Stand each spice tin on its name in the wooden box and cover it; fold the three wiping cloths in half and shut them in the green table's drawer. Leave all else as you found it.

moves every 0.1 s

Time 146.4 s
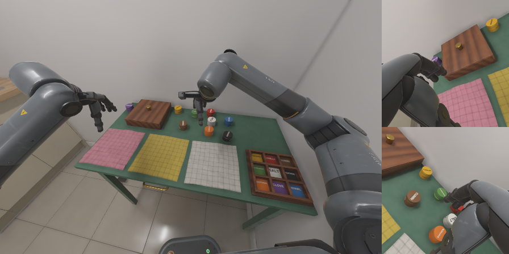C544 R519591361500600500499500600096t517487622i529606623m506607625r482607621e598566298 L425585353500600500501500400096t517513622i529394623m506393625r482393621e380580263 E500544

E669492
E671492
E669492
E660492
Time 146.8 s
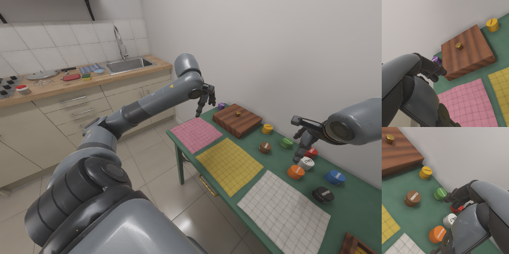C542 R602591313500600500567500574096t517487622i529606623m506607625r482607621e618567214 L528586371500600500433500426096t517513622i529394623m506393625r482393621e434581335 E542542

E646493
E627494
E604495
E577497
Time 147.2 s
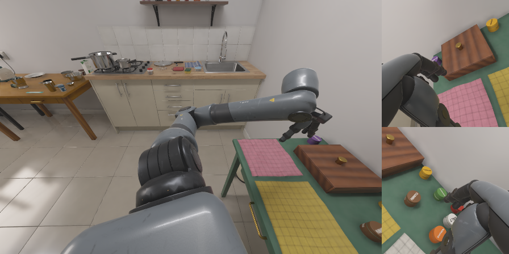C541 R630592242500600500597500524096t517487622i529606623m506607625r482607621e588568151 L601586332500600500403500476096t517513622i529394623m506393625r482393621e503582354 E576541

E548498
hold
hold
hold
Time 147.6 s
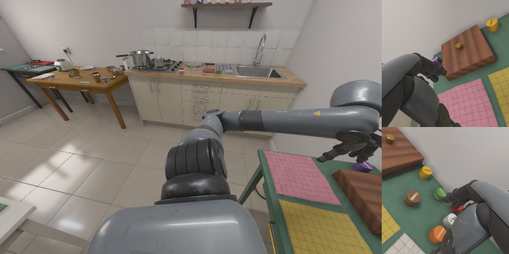C540 R631592220500600500600500508096t517487622i529606623m506607625r482607621e574568137 L617587313500600500400500492096t517513622i529394623m506393625r482393621e524582352 E586540

hold
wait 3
E492501
E474502
E449504
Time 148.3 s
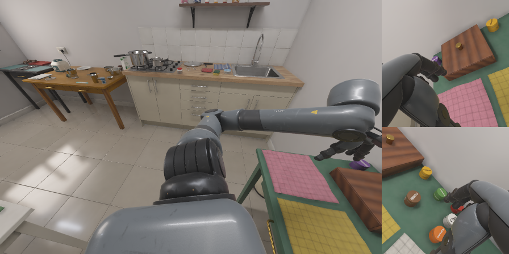C540 R631592224500600500599500511096t517487622i529606623m506607625r482607621e577568140 L614586317500600500401500489096t517513622i529394623m506393625r482393621e520582353 E584540

E420506
E394508
E370510
E352511
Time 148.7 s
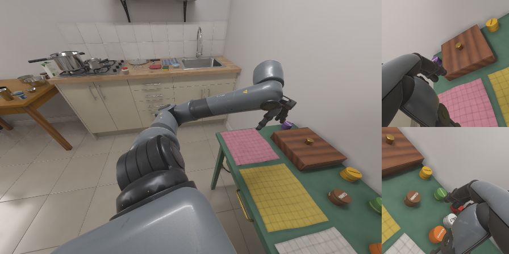C542 R622591278500600500586500550096t517487622i529606623m506607625r482607621e607567179 L569586356500600500414500450096t517513622i529394623m506393625r482393621e469581350 E560542

E339512
E332513
E332513
E339513
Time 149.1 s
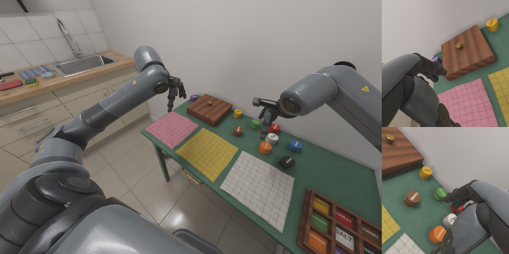C545 R560590347500600500532500595096t517487622i529606623m506607625r482607621e614566263 L469585371500600500468500405096t517513622i529394623m506393625r482393621e397580300 E519545

E351512
E370510
E392508
E420506
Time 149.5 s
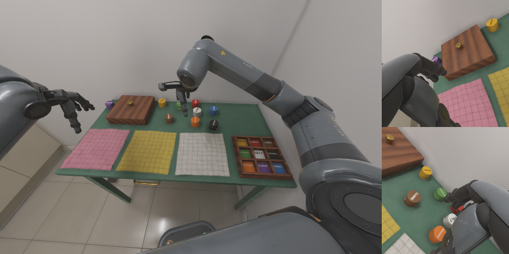C548 R484589361500600500472500596096t517487622i529606623m506607625r482607621e576565323 L395584329500600500528500404096t517513622i529394623m506393625r482393621e376579230 E484548

E450504
hold
hold
hold
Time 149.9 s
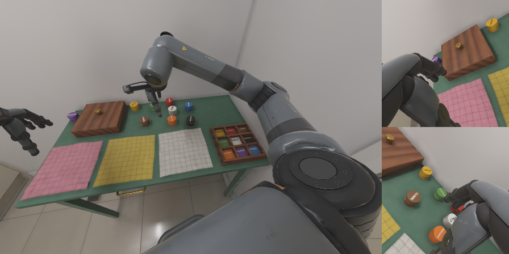C549 R462589357500600500456500590096t517487622i529606623m506607625r482607621e559565335 L380584310500600500544500410096t517513622i529394623m506393625r482393621e378579209 E474549

hold
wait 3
B500500504
B500500513
B500500525
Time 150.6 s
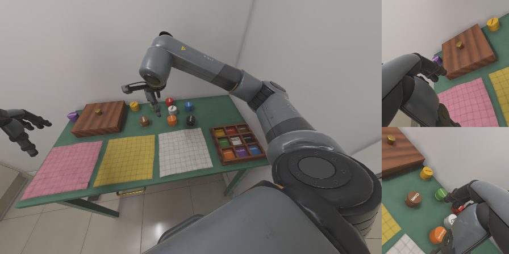C549 R461589357500600500456500590096t517487622i529606623m506607625r482607621e559565335 L379584309500600500544500410096t517513622i529394623m506393625r482393621e378579209 E474549

L498500498 B500500537
R498499499 B500500548
B500500557
R499500499 B500500563
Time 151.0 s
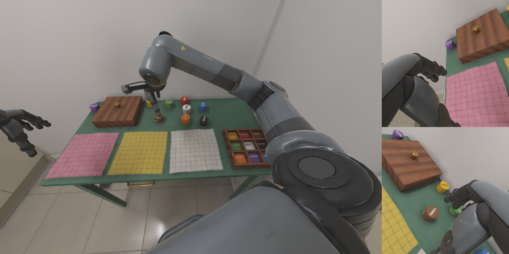C549 R461589357500600500456500590096t517487622i529606623m506607625r482607621e559565335 L379584309500600500544500410096t517513622i529394623m506393625r482393621e378579208 E474549

L500500499 B500500569
R499500499 B500500574
B500500577
B500500578
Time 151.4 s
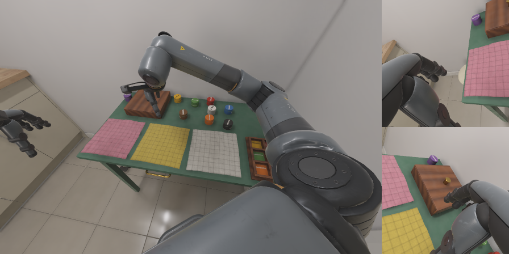C549 R461589357500600500456500590096t517487622i529606623m506607625r482607621e558565335 L379584309500600500544500410096t517513622i529394623m506393625r482393621e378579208 E474549

B500500577
B500500574
B500500570
B500500564
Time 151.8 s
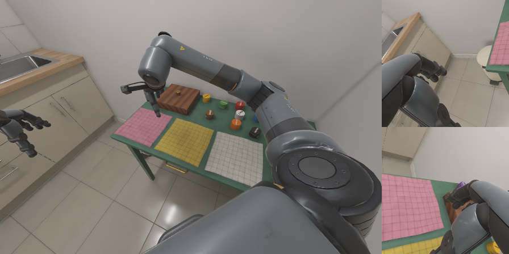C549 R461589357500600500456500590096t517487622i529606623m506607625r482607621e558565335 L379584309500600500544500410096t517513622i529394623m506393625r482393621e378579208 E474549

B500500556
B500500547
R502500500 B500500537
L501499501 B500500526
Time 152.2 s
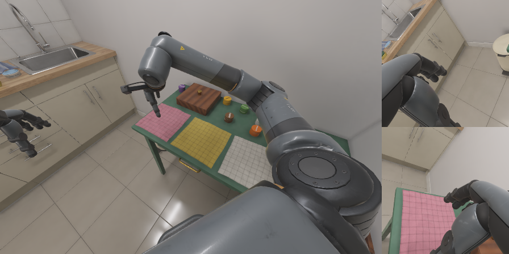C549 R461589357500600500456500590096t517487622i529606623m506607625r482607621e559565335 L379584309500600500544500410096t517513622i529394623m506393625r482393621e379579208 E474549

R502500501 B500500514
R502500501 L502500502 B502500504
R502500501 B508500500
B519500499
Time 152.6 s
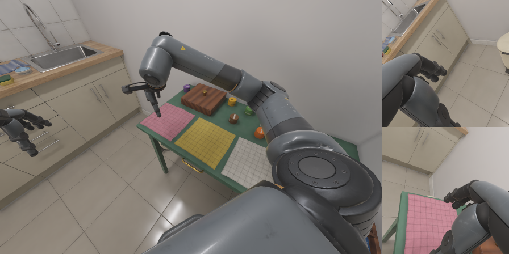C549 R461589357500600501456500590096t517487622i529606623m506607625r482607621e558565336 L379583309500600500544500410096t517513622i529394623m506393625r482393621e378579209 E474549

B531500499
B541500500
B550500500
B556500500
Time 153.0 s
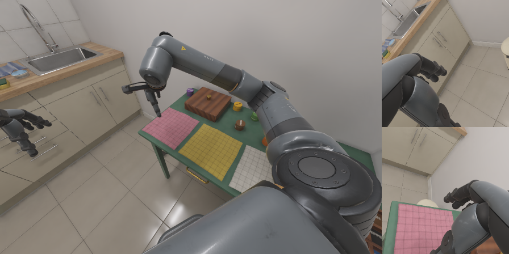C549 R461589357500600501456500590096t517487622i529606623m506607625r482607621e559565335 L379584309500600500544500410096t517513622i529394623m506393625r482393621e378579209 E474549

B561500500
B563500500
B564500500
B562500500
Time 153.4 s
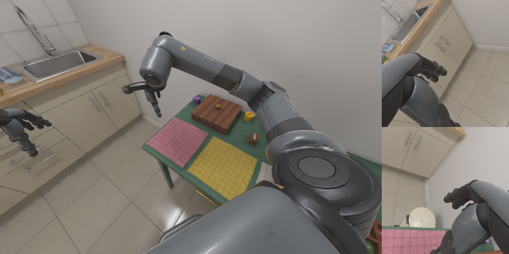C549 R461589357500600500456500590096t517487622i529606623m506607625r482607621e559565335 L379584309500600500544500410096t517513622i529394623m506393625r482393621e378579209 E474549

B559500500
B554500500
B545500500
B536500500
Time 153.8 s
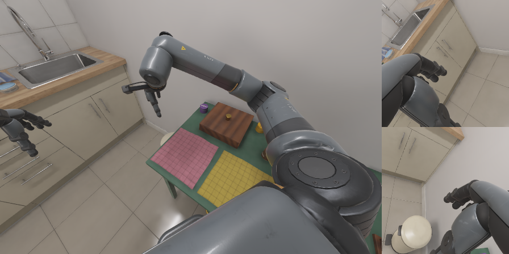C549 R461590357500600500456500590096t517487622i529606623m506607625r482607621e559565334 L380584309500600499544499410096t517513622i529394623m506393625r482393621e379579208 E474549

B526500500
B515500500
hold
hold
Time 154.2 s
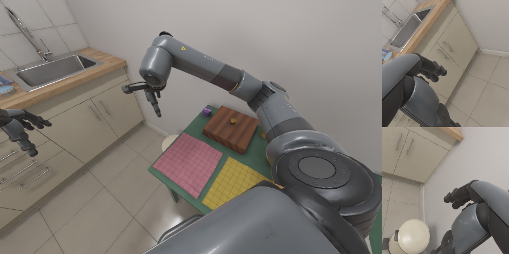C549 R461590357500600500456500590096t517487622i529606623m506607625r482607621e559565334 L380584309500600499544499410096t517513622i529394623m506393625r482393621e379579208 E474549

B500500500
hold
Rr501485501
Rr504457493
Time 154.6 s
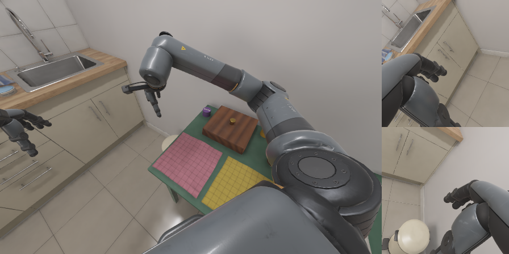C549 R461589357500600500456500590096t517487622i529606623m506607625r482604621e559565335 L379584309500600500544500410096t517513622i529394623m506393625r482393621e378579208 E474549

Rr505438466
Rr503450449
Rr501476457
hold
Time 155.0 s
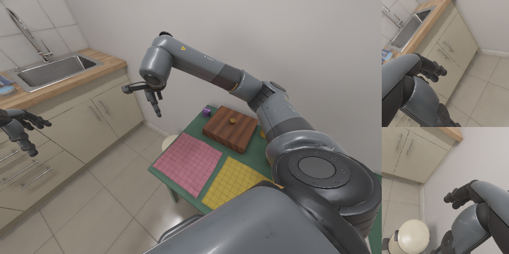C549 R461589357500600500456500590096t517487622i529606623m506607625r487540576e559565335 L379584309500600500544500410096t517513622i529394623m506393625r482393621e378579209 E474549

Rr500499493
Rt500501501i500499501m500498500r500500495
R504501502500501500500t500507502i499493501m500493500
R508502505500502500500t500511502i499489501m500488500
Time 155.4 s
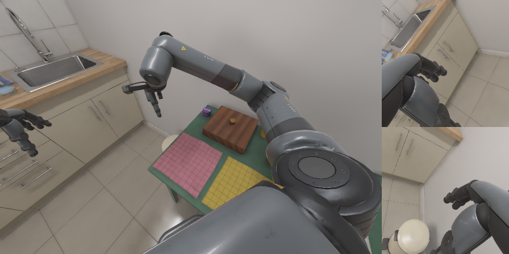C549 R462589357500600500456500590096t517489622i529603624m506605625r487540567e560565335 L379584309500600500544500410096t517513622i529394623m506393625r482393621e378579209 E474549

R514505510500503500500t500510501i499493501m500488500
R519507514500504500500i500495500m500495500
R523508517500505500500t500503500i500496500m500496500
R526509518500505500500i500499500m500498500
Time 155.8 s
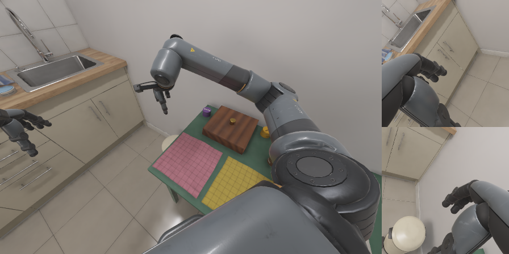C549 R470592363500600500462500592079t517499624i528594625m506594625r487540567e566565333 L379584309500600500544500410096t517513622i529394623m506393625r482393621e378579209 E474549

R528510520500505500500t500514501i500495501m500492500r500500498
R528510520500506500500t500502500i500499500m500499500r500501500
R528510520500506500500t500511500i500494500m500495499r500500499e519502491
R528510520500506500500t500495499i500501499m500503500r500500501e518502491
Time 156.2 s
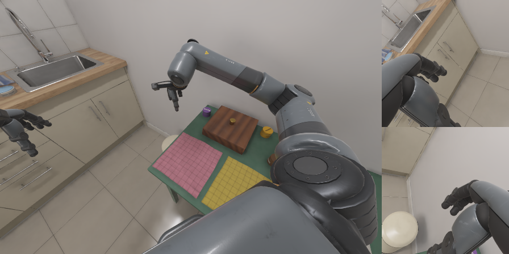C549 R482597372500600500470500595068t517506624i528591625m506590624r487540566e576565329 L379584309500600500544500410096t517513622i529394623m506393625r482393621e378579209 E474549

R528510520500506500500e517500491
R528509521500506500500r500500501
R528510521500506500500i500501500
R528510520500506500500
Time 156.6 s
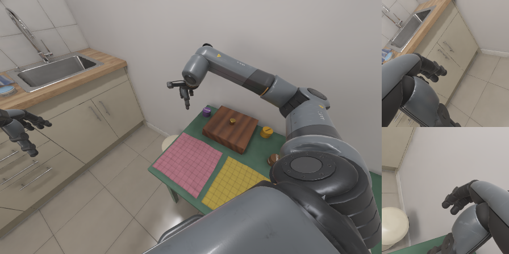C549 R494601381500600500479500598073t517502624i528592624m506592625r487540567e583565325 L379584309500600500544500410096t517513622i529394623m506393625r482393621e378579209 E474549

R528509520500506500500
R528510520500506500500
R528510520500506500500
R528510520500506500500
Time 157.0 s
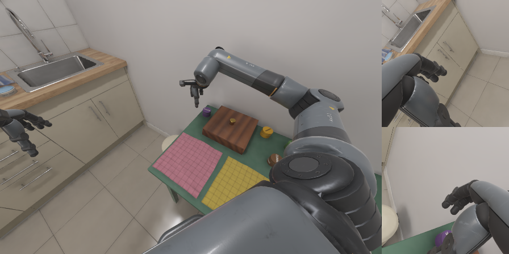C549 R507606390500600500488500599074t517502623i528592625m506592625r487540567e588563322 L379584309500600500544500410096t517513622i529394623m506393625r482393621e378579209 E474549

R527510519500506500500
R527510519501506500500
R524515518501505500500
R520520516500504500500
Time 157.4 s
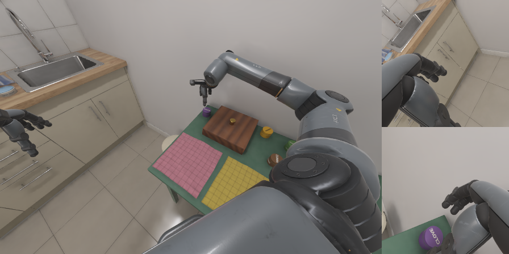C549 R518611399500600500496500600074t517502623i528592625m506592625r487540567e591563320 L379584309500600500544500410096t517513622i529394623m506393625r482393621e378579209 E474549

R514526513
R509529510e498514499
R506529508
R505527507
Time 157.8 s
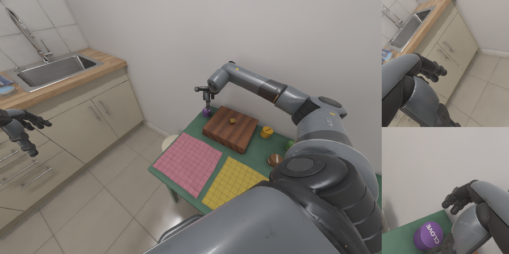C549 R523623404500600500498500600074t517502623i528592625m506592625r487540567e590568319 L379584309500600500544500410096t517513622i529394623m506393625r482393621e378579209 E474549

R503521505
R502515503
R501508501
hold
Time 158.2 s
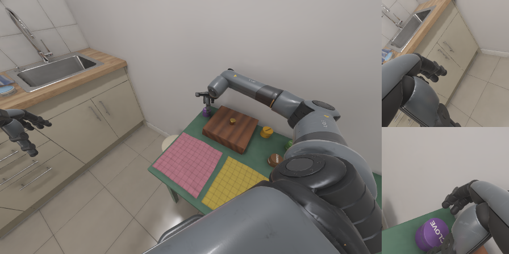C549 R524630405500600500498500600074t517502623i528592625m506592625r487540567e589571319 L379584309500600500544500410096t517513622i529394623m506393625r482393621e378579209 E474549

hold
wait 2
R500502500
R500504500
R501506500
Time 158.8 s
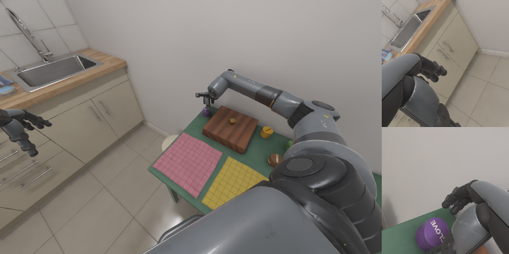C549 R524631405500600500498500600074t517502623i528592625m506592625r487540567e589571319 L379584309500600500544500410096t517513622i529394623m506393625r482393621e378579209 E474549

R501508500
R501510500
R501511500
R501511500
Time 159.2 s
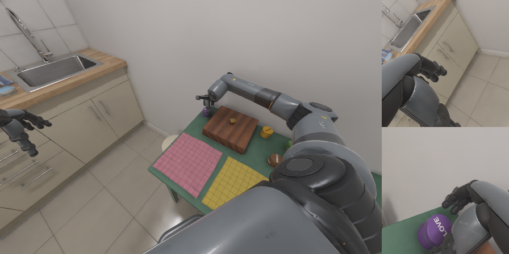C549 R525635406500600500498500600074t517502623i528592625m506592625r487540567e589573319 L379584309500600500544500410096t517513622i529394623m506393625r482393621e378579209 E474549

R500510500
R500507500500501500500
R501505500
hold
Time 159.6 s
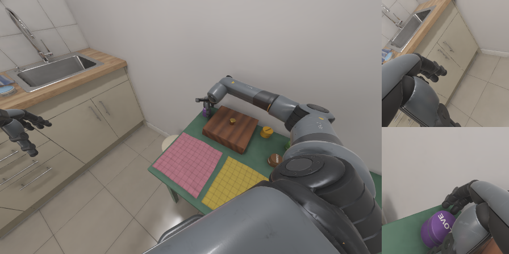C549 R525639406500600500499500600074t517502623i528592625m506592625r487540567e588574319 L379584309500600500544500410096t517513622i529394623m506393625r482393621e378579209 E474549

hold
hold
Rt500506500i499494500m500494500
Rt500512500i499488500m500489500
Rt500513500i499488500m500488500
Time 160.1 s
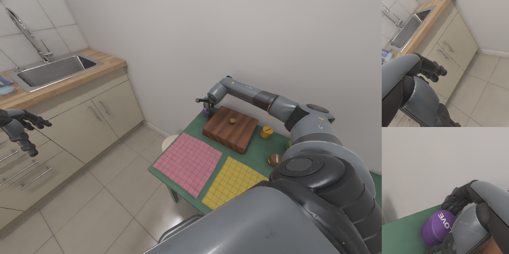C549 R525639406500600500499500600064t517507624i527586625m506587625r487540567e588574319 L379584309500600500544500410096t517513622i529394623m506393625r482393621e378579209 E474549

Rt500512500i499488500m500488500
Rt500505500i500498500m500493500
Rt500501500m500500499r500500499
Rt501509499i500497500m500499499r500500497
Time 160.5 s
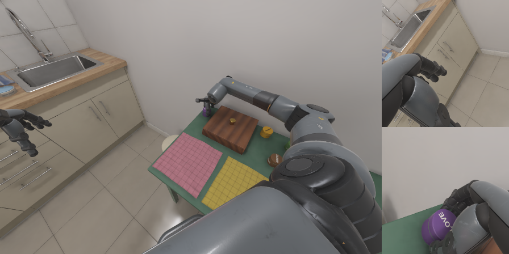C549 R525639406500600500499500600049t517514624i527580625m506579624r487540566e588574319 L379584309500600500544500410096t517513622i529394623m506393625r482393621e378579209 E474549

Rt501517497i499492499m500495498
Rr500500497
Rt501518497i499487498m500489498r500500497
Rm500488498r500500497
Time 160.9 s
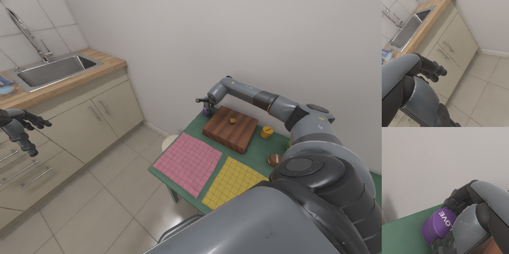C549 R525639406500600500499500600044t517517623i526578625m506578624r487540562e588574319 L379584309500600500544500410096t517513622i529394623m506393625r482393621e378579209 E474549

Rr500500497
Rt502519497m500490498r500500497
R499497499 L499500498
R499492499r500501498 L498500495500499500500
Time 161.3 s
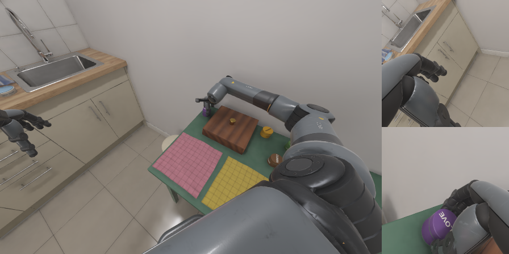C549 R525638405500600500499500600044t517516623i526578625m506577624r487540559e588574319 L379584309500600500545500410096t517513622i529394623m506393625r482393621e378579208 E474549

R500485500 L496500491500498500500
R500479500 L494500487500498500500
R500474499r500501499 L492500483500497500500
R500469499 L491500480500496500500
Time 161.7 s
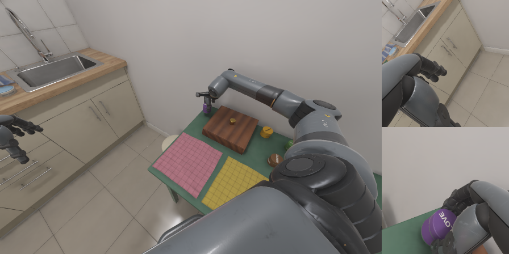C549 R525628405500600500499500600044t517516623i526578625m506577624r487542558e590570319 L376584303500600500548500412096t517513622i529394623m506393625r482393621e379580203 E474549

R500467498 L491500478500496500500
R500469496 L490500478500497500500
R502475492 L490500478500497500500
R505479486 L490500479499496500500
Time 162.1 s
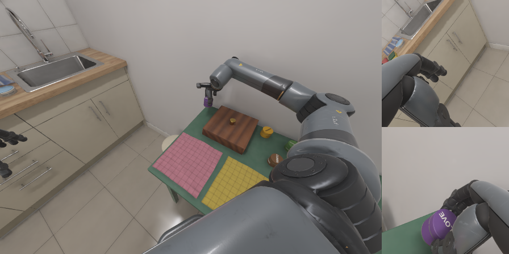C549 R525616403500600500499500600044t517516623i526578625m506577624r487542557e592564319 L372584293500600500553500415096t517513622i529394623m506393625r482393621e382582195 E474549

R509486480500501500500 L491500479499496500500
R511491474500502500500e517486485 L491500478500496500500
R512494471500502500500e517484483 L491500478500496500500
R512495470499502500500 L491500479500496500500
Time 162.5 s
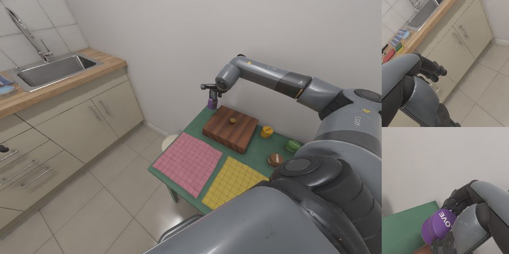C549 R530611391500600501501499600044t517516623i526578625m506577624r487542557e600557312 L368583284500600500558500418096t517513622i529394623m506393625r482393621e385585189 E474549

R512495470499502500500 L490500479499496500500
R512494470500502500500 L490500479499496500500
R513494470500502500500 L490500479500497500500
R513494470499502500500 L490500478500497500500
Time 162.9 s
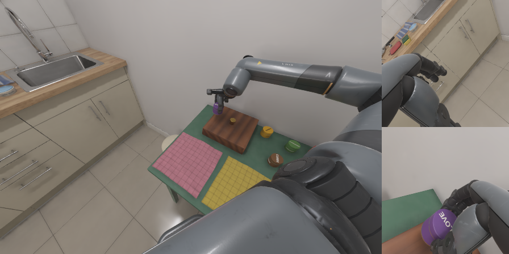C549 R536609378500600501504499600044t517516623i526578625m506577624r487542557e605543303 L364583274500600500562500422096t517513622i529394623m506393625r482393621e389589183 E474549

R511495471499502500500 L491501480500496500500
R510496475499502500500 L492501483500497500500
R508497480 L494500486499498500500
R506497486500501500500 L496500490499498500500
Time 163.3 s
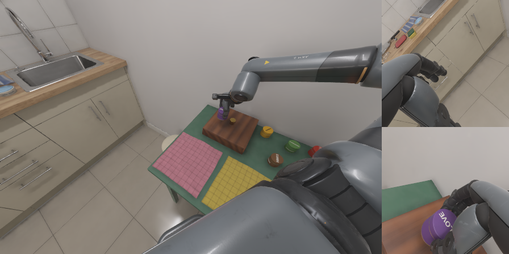C549 R540608368500600500507500600044t517516623i526578625m506577624r487542557e604525295 L361583267500600500565500424096t517513622i529394623m506393625r482393621e393591180 E474549

R505499491 L497500494
hold
R500500500499500500500
hold
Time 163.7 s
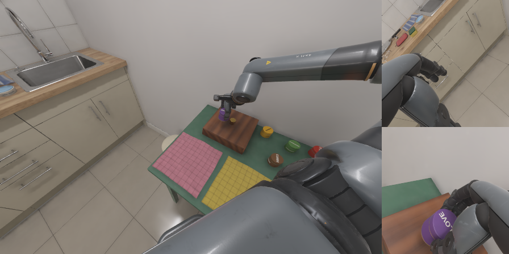C549 R540607366500600500507500600044t517516623i526578625m506577624r487542557e603521292 L360583266500600500566500425096t517513622i529394623m506393625r482393621e393592179 E474549

hold
B500500498
L500500499 B500500493
B500500484
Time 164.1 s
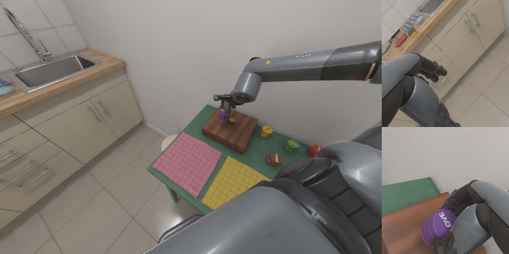C549 R540607366500600500507500600044t517516623i526578625m506577624r487542557e603521293 L360583266500600500566500425096t517513622i529394623m506393625r482393621e394592179 E474549

B500500474
R502500500 L501499501 B500500465
B500500459
L501500501 B500500452
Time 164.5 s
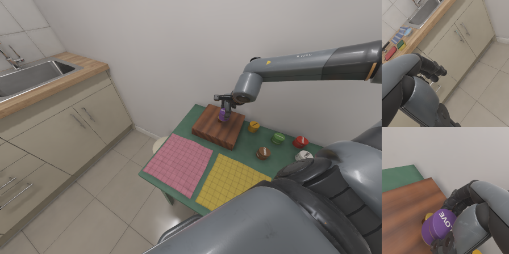C549 R541608366500600500507500600044t517516623i526578625m506577624r487542557e602521294 L360583266500600500566500425096t517513622i529394623m506393625r482393621e394592177 E474549

B500500446
B500500440
R501500500500501500500 B500500435
B500500430
